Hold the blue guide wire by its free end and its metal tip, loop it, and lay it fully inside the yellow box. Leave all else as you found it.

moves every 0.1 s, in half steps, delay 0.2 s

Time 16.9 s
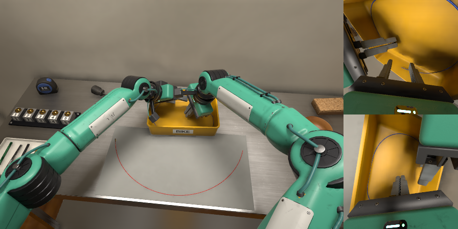C549 R516671397468592522468468589002e568596302 L510668410565567537424553537048e421631313

hold
hold
hold
hold
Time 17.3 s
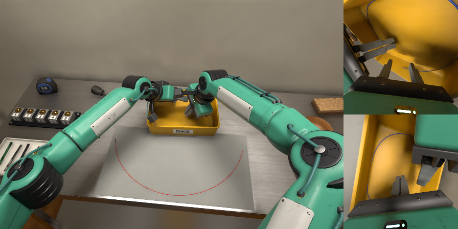C549 R516671397468592522468468589002e568596302 L510667410564567537424550542048e422630312

hold
L494496492
hold
hold
hold
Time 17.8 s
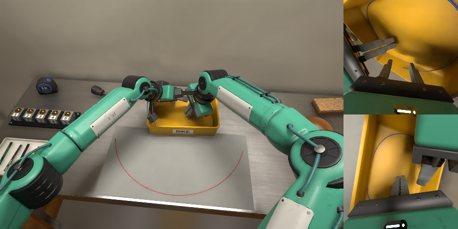C549 R516671397468592522468468589002e568596302 L510667410564567537424550542048e422630313

hold
L495484491
R499498498502498499510 L492466489
R501496506509490495505 L477442483
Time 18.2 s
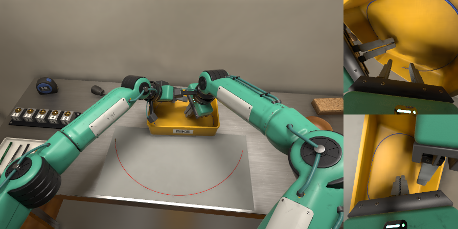C549 R516671397468592521468468589002e568596302 L510667410564567537424550542048e421630313

R502496517518476491510 L463426472499500503500
R503494528526460484500 L447422463495500507500
R505494531532448479510 L438424456493500513500
R505494527532442479500e491508509 L433432454490500516500
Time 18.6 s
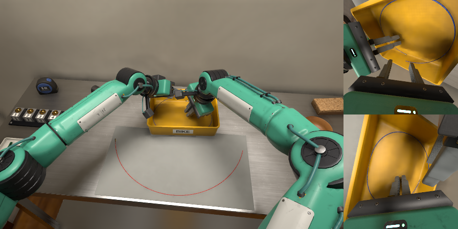C549 R517671399469592525460464584014e568596302 L506657407564568537423549541048e409626317

R505496518529442478510e490500507 L431438450489502517500
R501494511526440477500e492502506 L429440451489502517500
R500496504524440476509e495506507 L434444456490500516500
R500496500520440478500e497508506 L450458465491500514500
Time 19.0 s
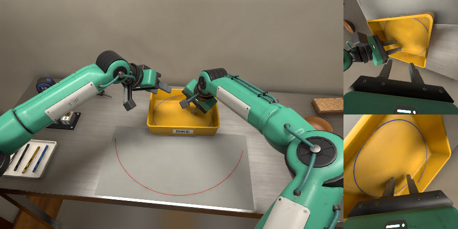C549 R518671405471590533426457551034e568597303 L493643398556576533419544538048e393615319

R499498498517442477505 L468474478494502510500
R499498498515452481500e494504505 L485488488
R498500496511466487500
R496496497508482494500
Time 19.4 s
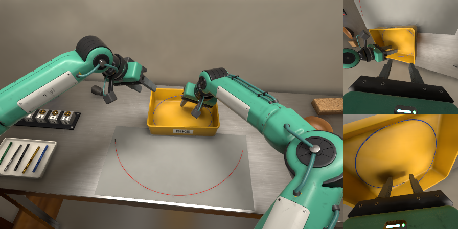C549 R518671406471590534406467506048e568598303 L482634391548583528415538536048e385607318

hold
hold
hold
hold
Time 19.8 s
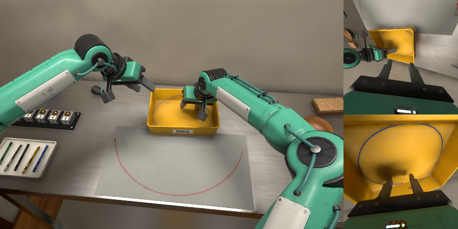C549 R518671406471589535404473489048e568598303 L482634391548583528415537536048e385606318

hold
L499498498
L500498500
L500498500
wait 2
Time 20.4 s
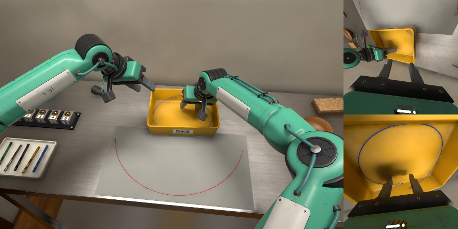C549 R518671406471589535404473489048e568598303 L482634391548583528415537536048e385606318

R501486493
R502472487
R506448481
R507430474499500498500
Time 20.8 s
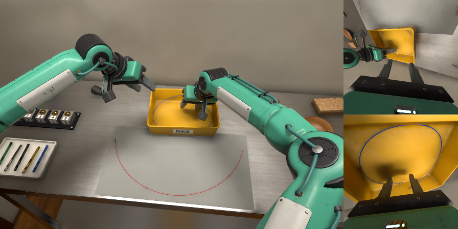C549 R519669406471589535404473489048e568597303 L482634391548583528415537536048e385607318

R513420468496500497500
R520420465495500496500e510464472
R527424461493500495500e508464473
R532426458492500493500
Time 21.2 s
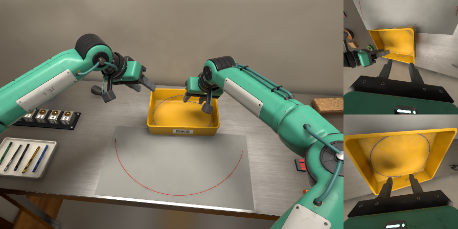C549 R521657401472590534404474490048e571591297 L482634391548583528415537536048e385606318

R534430457489500492500
R533436460489500492500
R524452469492500493500
R516468478495500494500
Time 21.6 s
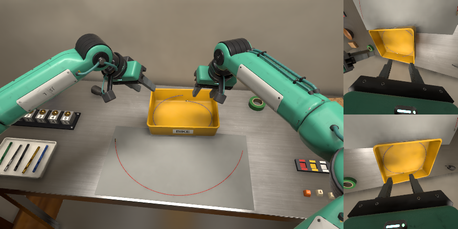C549 R529640392477593528403478491048e575583290 L482634391548583528415537536048e385606318

R506484490
hold
hold
hold
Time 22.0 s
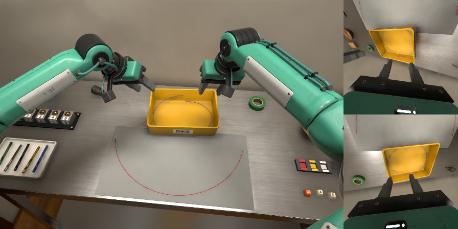C549 R532634388480595525402481492048e575580287 L482634391548583528415537536048e385606318

hold
hold
hold
hold
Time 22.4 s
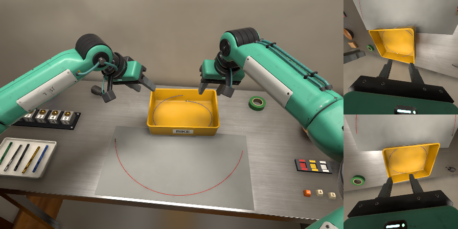C549 R532634388480595525402481492048e575580287 L482634391548583528415537536048e385606318

hold
hold
hold
hold
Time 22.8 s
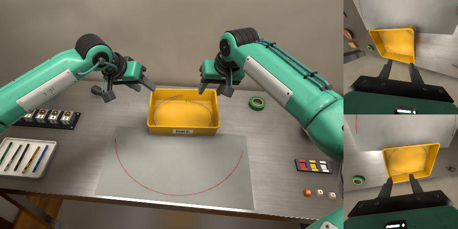C549 R532634388480595525402481492048e575580287 L482634391548583528415537536048e385606318

done
